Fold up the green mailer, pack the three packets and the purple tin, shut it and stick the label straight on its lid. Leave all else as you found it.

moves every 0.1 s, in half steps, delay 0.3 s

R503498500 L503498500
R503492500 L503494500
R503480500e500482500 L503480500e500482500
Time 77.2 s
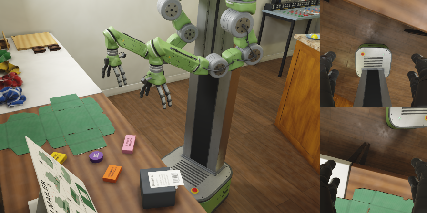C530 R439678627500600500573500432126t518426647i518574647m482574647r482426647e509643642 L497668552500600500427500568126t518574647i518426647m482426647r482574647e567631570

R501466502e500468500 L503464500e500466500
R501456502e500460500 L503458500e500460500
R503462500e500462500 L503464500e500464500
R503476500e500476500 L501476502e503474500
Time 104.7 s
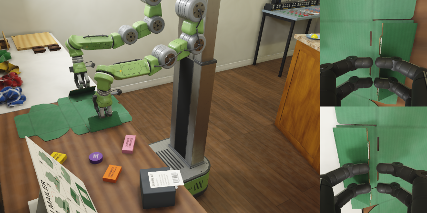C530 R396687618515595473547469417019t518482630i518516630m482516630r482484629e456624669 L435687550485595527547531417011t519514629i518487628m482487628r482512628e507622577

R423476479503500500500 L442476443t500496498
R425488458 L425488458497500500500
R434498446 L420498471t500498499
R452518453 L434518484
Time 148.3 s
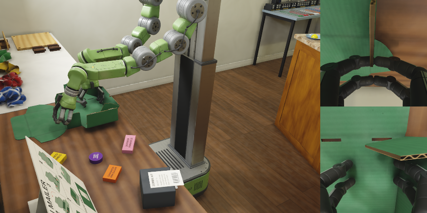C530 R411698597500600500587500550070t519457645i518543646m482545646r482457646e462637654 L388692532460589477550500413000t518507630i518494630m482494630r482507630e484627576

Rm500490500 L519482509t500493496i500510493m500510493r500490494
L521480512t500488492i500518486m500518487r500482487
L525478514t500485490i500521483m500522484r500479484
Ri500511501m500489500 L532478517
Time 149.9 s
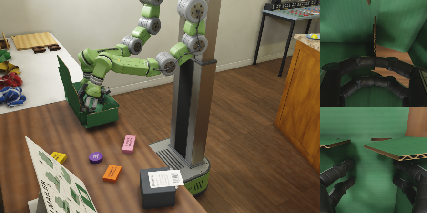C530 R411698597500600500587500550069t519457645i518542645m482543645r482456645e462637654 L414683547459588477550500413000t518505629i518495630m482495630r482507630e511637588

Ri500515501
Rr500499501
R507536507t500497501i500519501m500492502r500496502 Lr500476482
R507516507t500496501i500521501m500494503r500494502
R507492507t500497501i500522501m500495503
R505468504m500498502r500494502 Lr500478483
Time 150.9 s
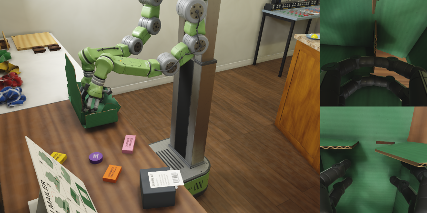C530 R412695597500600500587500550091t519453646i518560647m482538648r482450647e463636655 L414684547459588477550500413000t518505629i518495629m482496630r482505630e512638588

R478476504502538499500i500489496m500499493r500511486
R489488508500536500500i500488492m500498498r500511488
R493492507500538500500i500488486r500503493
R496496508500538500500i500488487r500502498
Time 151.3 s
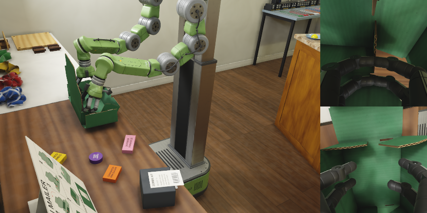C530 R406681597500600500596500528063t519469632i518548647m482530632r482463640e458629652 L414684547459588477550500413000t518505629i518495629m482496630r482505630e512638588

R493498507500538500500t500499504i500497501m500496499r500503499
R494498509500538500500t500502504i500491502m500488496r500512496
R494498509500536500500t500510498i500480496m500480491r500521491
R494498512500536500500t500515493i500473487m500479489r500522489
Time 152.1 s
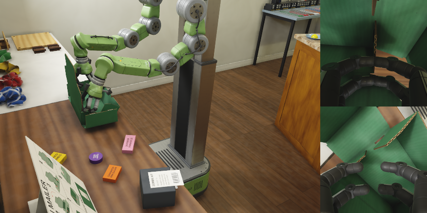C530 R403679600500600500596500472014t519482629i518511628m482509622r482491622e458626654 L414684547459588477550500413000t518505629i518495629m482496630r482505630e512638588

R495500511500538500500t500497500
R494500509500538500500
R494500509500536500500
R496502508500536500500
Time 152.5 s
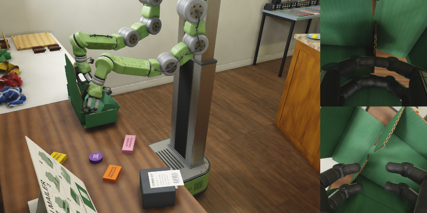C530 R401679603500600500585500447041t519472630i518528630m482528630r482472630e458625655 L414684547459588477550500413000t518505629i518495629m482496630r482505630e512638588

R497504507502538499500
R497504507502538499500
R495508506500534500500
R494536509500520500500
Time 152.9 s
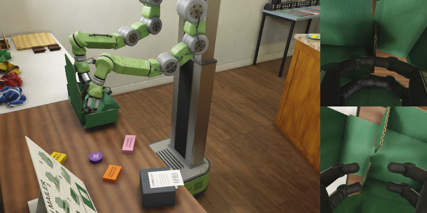C530 R400679605500600500566500425042t519471630i518529630m482529630r482471630e457624656 L414684547459588477550500413000t518505629i518495629m482496630r482505630e512638588

R495566511
R496566508
R498550501500500503500
R500526500
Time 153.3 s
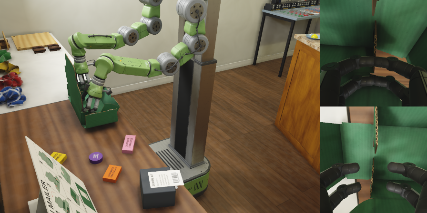C530 R399685606501600500550500413042t519471630i518529630m482529630r482471630e457626657 L414684547459588477550500413000t518505629i518495629m482496630r482505630e512638588

hold
hold
Rt500504500i500498500m500498500r500502500
Rt500506500i500495500m500495500r500505500
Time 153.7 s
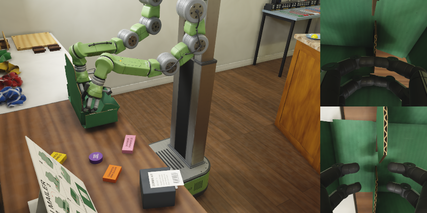C530 R399694607500600500550500413042t519471630i518529630m482529630r482471630e457629657 L414684547459588477550500413000t518505629i518495629m482496630r482505630e512638588

hold
Ri500496500m500495500r500504500
Ri500496500m500495500r500504500
Rt500501500i500496500m500495500r500504500
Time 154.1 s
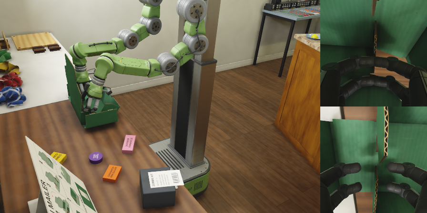C530 R399694607500600500550500413035t519476630i518526630m482526630r482474630e457629657 L414684547459588477550500413000t518505629i518495629m482496630r482505630e512638588

Rt500502500i500496500m500495500r500504500
Rt500503500i500496500m500495500r500504500
Rt500503500i500496500m500495500r500504500
Rt500503500i500496500m500495500r500504500
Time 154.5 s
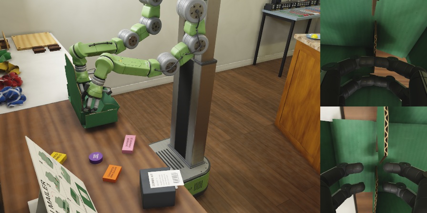C530 R399694607500600500550500413028t519478630i518522630m482520630r482478630e457629657 L414684547459588477550500413000t518505629i518495629m482496630r482505630e512638588

Rt500504500i500496500m500495500r500504500
Rt500504500i500496500m500495500r500504500
Rt500504500i500496500m500495500r500504500
Rt500504500i500496500m500495500r500504500
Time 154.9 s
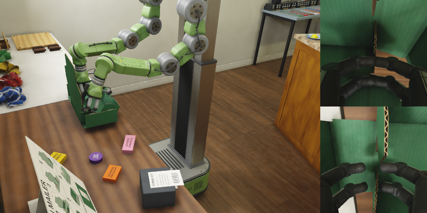C530 R399694607500600500550500413021t519481630i518517630m482515630r482483630e457629657 L414684547459588477550500413000t518505629i518495629m482496630r482505630e512638588

Rt500504500i500496500m500501500r500504500
Rt500504500i500496501r500504501
Rt500504500i500496501m500502500r500504501
Rt500504500i500495500r500505500
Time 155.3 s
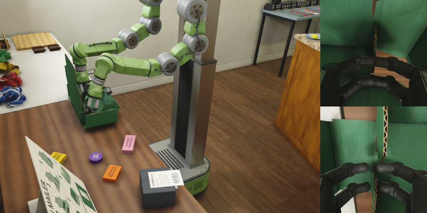C530 R399694607500600500550500413010t519487631i518512630m482510631r482488630e457629657 L414684547459588477550500413000t518505629i518495629m482496630r482505630e512638588

Rt500504500i500495500r500505500
Rt500504500
R502502499t500500499i500498498m500497499r500502498
R502512499t500501498i500496497m500496498r500503497
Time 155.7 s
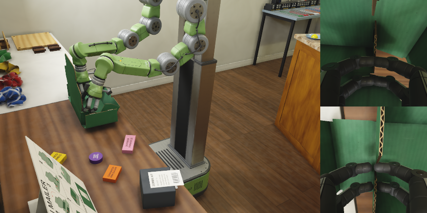C530 R399694607500600500550500413001t519491631i518508631m482512631r482492631e457629657 L414684547459588477550500413000t518505629i518495629m482496630r482505630e512638588

R502524499t500500498i500497497
R500528500m500498499r500502499
R500528500i500498499
R501528502
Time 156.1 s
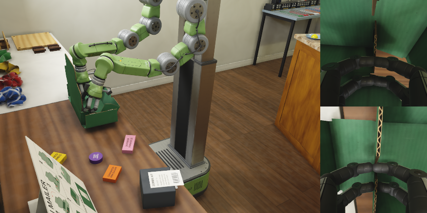C530 R399695607500600500550500413000t519492630i518506630m482510630r482494629e457629657 L414684547459588477550500413000t518505629i518495629m482496630r482505630e512638588

R503526500
R502520499
R500516500
R500512500
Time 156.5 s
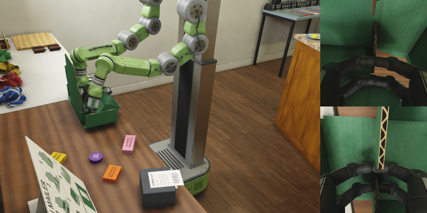C530 R399701607500600500550500413000t519492630i518505630m482510629r482494629e457631657 L414684547459588477550500413000t518505629i518495629m482496630r482505630e512638588

Rt500506497i500491495m500490495r500510495
R501512502t500512493i500483488m500483489r500518488
Rt500514491i500480485m500479486r500522485
hold
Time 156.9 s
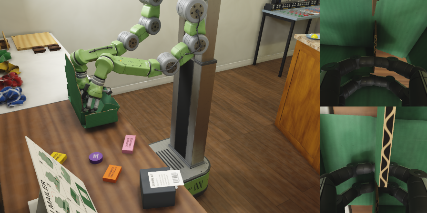C530 R399703607499600500550500413000t519492629i518505629m482510629r482494629e457632657 L414684547459588477550500413000t518505629i518495629m482496630r482505630e512638588

Rr500521485
Ri500481486
R503504500t500506496i500489492m500486492r500513491
R503498500t500493502i500505499m500500499r500497499
Rt500485503i500516502m500511501r500485501
R500496500t500485503i500517503m500514502r500483502
R506488501500502500500t500487503r500486502
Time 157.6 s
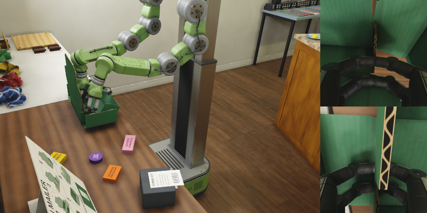C530 R399703607499600500549500413000t519494629i518504628m482510629r482494629e457632657 L414684547459588477550500413000t518505629i518495629m482496630r482505630e512638588

R511478502500504500500t500492502i500506501m500505501r500494501
R516468501500506500500t499498500r500499500e512498506
R516466501500506500500t500502499e512500506
R514470502500504500500
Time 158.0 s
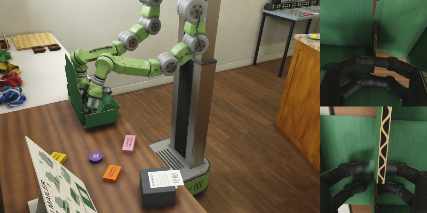C530 R400701607500600500549500413027t519477632i518520631m482522630r482478630e458631657 L414684547459588477550500413000t518505629i518495629m482496630r482505630e512638588

R511478502499504498500
R507488500
hold
hold
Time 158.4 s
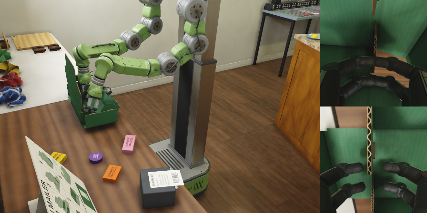C530 R403694607499600500545500411028t519478631i518522631m482522631r482478630e461631659 L414684547459588477550500413000t518505629i518495629m482496630r482505630e512638588

hold
hold
R500502500
R497502500t500503500i500497500m500497500r500503500
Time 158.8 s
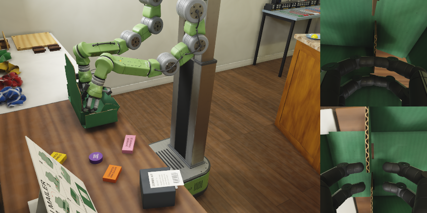C530 R403693607500600500545500410028t519478631i518522631m482522631r482478630e461630659 L414684547459588477550500413000t518505629i518495629m482496630r482505630e512638588

Rt500505500i500495500m500495500r500505500
Ri500495500m500495500r500505500
Rt500503500i500495500m500495500r500505500
Rt500502500i500495500m500495500r500505500
Rt500503500i500495500m500495500r500505500
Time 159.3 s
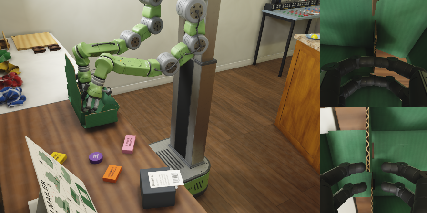C530 R403694607500600500545500410020t519482631i518518631m482518631r482482630e460630659 L414684547459588477550500413000t518505629i518495629m482496630r482505630e512638588

Rt500503500i500495500m500495500r500505500
Rt500504500i500495500m500495500r500505500
Rt500504500i500495500m500495500r500505500
Rt500504500i500495500m500495500r500499500
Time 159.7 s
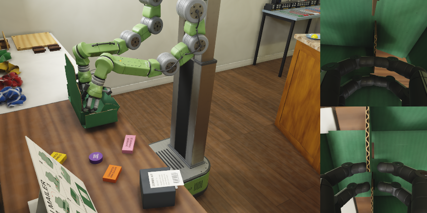C530 R403694607500600500545500410011t519485631i518512631m482513631r482488630e460630659 L414684547459588477550500413000t518505629i518495629m482496630r482505630e512638588

R502500499t500504500i500495500m500495500r500499500
Rt500505500m500496500
Rt500502498i500495497m500496497r500506497
Rt499508493i500486490m500488491r500516491
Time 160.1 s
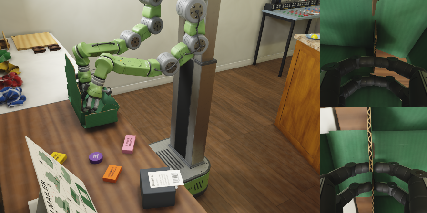C530 R403694607500600500545500410001t519490631i518507631m482507631r482489631e460630659 L414684547459588477550500413000t518505629i518495629m482496630r482505630e512638588

Rt499513489i500479482m500481485r500523484
Rt500514489i500479482m500480484r500523483
R500500500r500523484
R500510500
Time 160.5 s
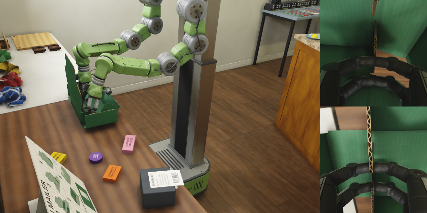C530 R403694607500600500544500410000t518492630i518505630m482505630r482491630e460630659 L414684547459588477550500413000t518505629i518495629m482496630r482505630e512638588

R499522498t500513490
R499532498i500479483
R499542498
R500548500
R501552502
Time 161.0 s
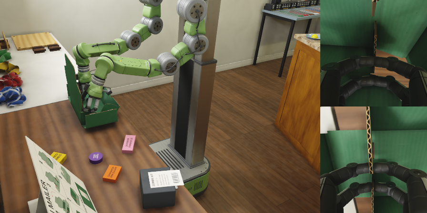C530 R402695607499600499544500410000t519492630i518506630m482505629r482490629e460631658 L415684547459588477550500413000t518505629i518495630m482496630r482505630e512638588

R505552504
R509548506m500480488r500523486
R512542506
R512540506504498495500
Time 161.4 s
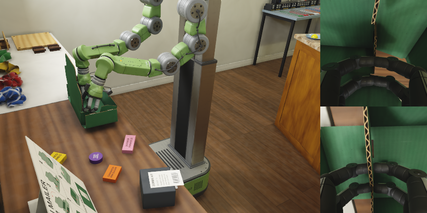C530 R401698606498600498544500410000t518491629i518505630m482505627r482490629e459632658 L415684548459588477550500413000t518505629i518495629m482496630r482505630e512638588

hold
hold
hold
R512532506t500511493i500482487m500484492r500520490
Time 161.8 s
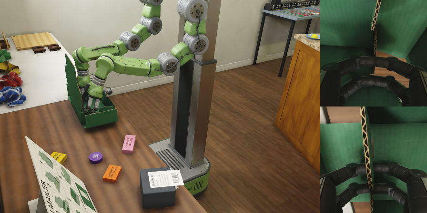C530 R400700606497600499544500410000t518491629i518505630m482505626r482489628e459632658 L415684548459588477550500413000t518505629i518495629m482496630r482505630e512638588

R510530507t500509494i500485489m500486494r500517492
R509532506t500508495i500486491m500488496r500515494
R511534505t500507496i500488492m500490497r500514495
R512530506t500506496i500489493r500513495
R512524506t500505497i500491494m500491496r500512495
Ri500491495m500492497r500511496
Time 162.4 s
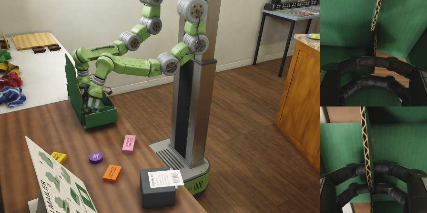C530 R400701606498600499544500410000t518491629i518505630m482505627r482490628e459632657 L415684548459588477550500413000t518505629i518495629m482496630r482505630e512638588

Rt500505498
Ri500492495
Rm500493497r500510497
Ri500492496
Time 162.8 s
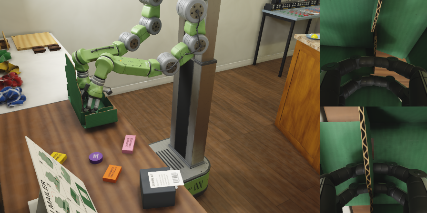C530 R400702606499600499544500410000t518491629i518505629m482505628r482490628e459633657 L415684548460589477550500413000t518505629i518495629m482496630r482505630e512638588

Rt500506497i500490494m500491496r500512495 L502510499t500487491i500521484m500522483r500478484
Rt500511493i500483488m500484490r500519489 L511492502504502492500t500496496i500511492m500511491r500488491
Rt500513491i500480485m500481487r500523486 L524470505508504484500t500513503i500490500m500489500r500510500
Rt500513491m500480487r500523486 L532444504512506476500t500521503i500477502m500477502r500526502
Ri500480485 L542438497518508470500t500523503i500476503m500476503r500527503
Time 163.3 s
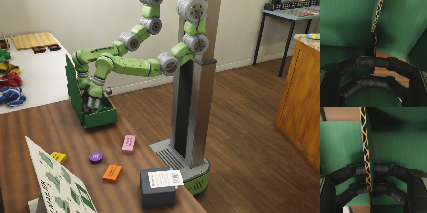C530 R401702606499600499544500410000t518491629i518505629m482505628r482490629e459633657 L415684548460589478550500413000t518505629i518495630m482496630r482505630e511637588

L548448475525508477500t500517501i500480502m500480502
L555468450534506485500
L560484432537506490500
L558494424539504492500
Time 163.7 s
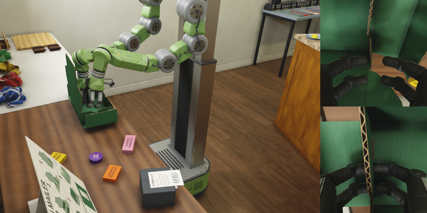C530 R401702606499600499544500410000t518492628i518505629m482505628r482490629e459633658 L422675548474596487546500411031t518524632i518478631m482478632r482525631e508631586

L557502425539504492500
L551504434538502495500
L534510458535498504500
L519514482531494512500
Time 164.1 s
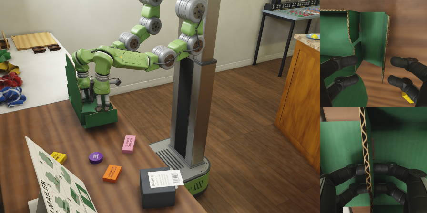C530 R401702606499600499544500410000t518492628i518505629m482505628r482490629e459633658 L434671536481597513543520412050t518533632i518468632m482467632r482533632e506623574

Re499502498 L511518495530492518500e511512467
L506520498531492519500
L503524500531492519500
L500524500531490519500
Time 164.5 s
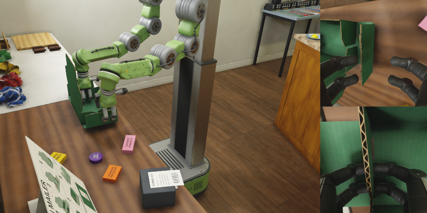C530 R401702606499600499544500410000t518492628i518505629m482505628r482490629e459633658 L442673527477588541542547423050t518533632i518467632m482467632r482533632e506619560

L501526502531490519500
L501526504530490521500
L501528504528490519500
L501530504527490517500
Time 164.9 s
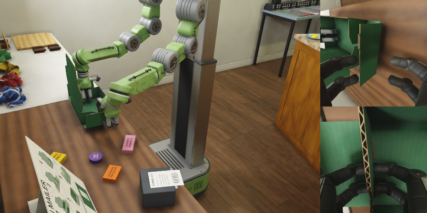C530 R401702606499600499544500410000t518492628i518505629m482505628r482490629e459632658 L442678527462571559538570440050t518533632i518467632m482467632r482533632e508621553

L499548508518494512500
L495564514506498505500
L489546525501504502500
Rt500512493i500480487m500480486r500523485e499502498 L483516534500508500500e488518514
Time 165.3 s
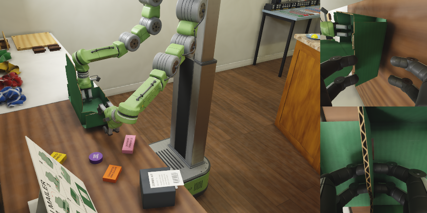C530 R401702606499600499544500410000t518492628i518505629m482505628r482490629e459632658 L441684528449552569531586459050t518533632i518467632m482467632r482533632e508624546

L482506543499512498500
L479504547500514500500
L478502548501514502500t500504501
L478498548501514502500
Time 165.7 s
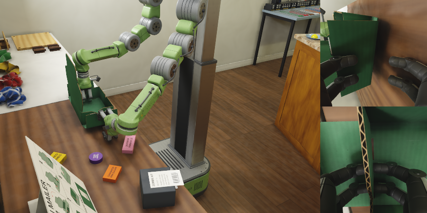C530 R401702606499600499544500410000t518492629i518504629m482505628r482490629e459632658 L439691531451550571528587459047t518531631i518467632m482467632r482533632e506626546

L482488540500510500500t501504501i500499501
L488480531499508498500
L490476524488506494500t501500500
L491478521477502489500t500499500
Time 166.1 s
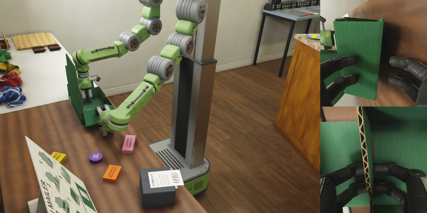C530 R401702606499600500544500410000t518492629i518504629m482505628r482490629e459632658 L434691541459550576524586456049t518533632i518468631m482467632r482533632e501627551

L490480524471500487500
L489484525469500485500t499500501m500499501r500500501
L487488527469500485500i500499501
L487490527469500485500t499499501
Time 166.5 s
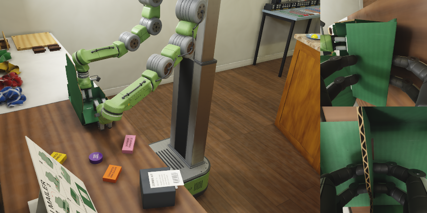C530 R401702606499600500544500410000t518492629i518504629m482505628r482490629e459632658 L432687546465561571528579445051t519534632i518467632m482467632r482534632e503628560

R506512505 L487492529471500484500t500499500r500499501
R506506505 L485496533471502484500t500499501i500499502m500499502r500500503
R506498505 L481500538469502485500t500500501i500499502
R506492505 L480506541469500485500t500499499i500503497m500503497r500499500
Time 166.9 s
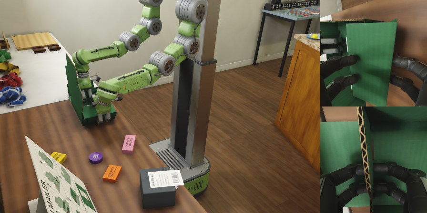C530 R401702606499600500544500410000t518492629i518504629m482505628r482490629e459632657 L430685551473580554536560429053t518534633i518466633m482466633r482535633e504628570

Rt501513491r500523483 L488518528472500485500i500505496m500505496r500499500
R504496502 L498530511473500487500i500505497m500505497r500500499
L501534502473500487500t500493498i500508499m500508499r500490497
L503532498473500487500t500495499i500503501m500503501r500493498
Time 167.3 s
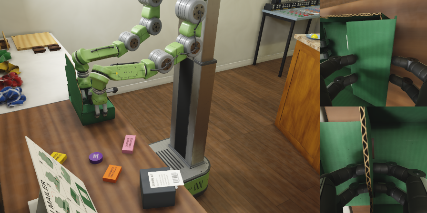C530 R401701607500600500544500410000t518492629i518504630m482505628r482490630e459632658 L426686557483592534542538418051t518534633i518467633m482467632r482535635e503629577

L505528494473500487500t500497500m500501502r500496500
L507524493473500487500t500497498i500503498m500502499r500497497
L509520489477500489500t500494497i500506497m500507497r500494495
L510516483484500494500t500494498i500506498r500494496
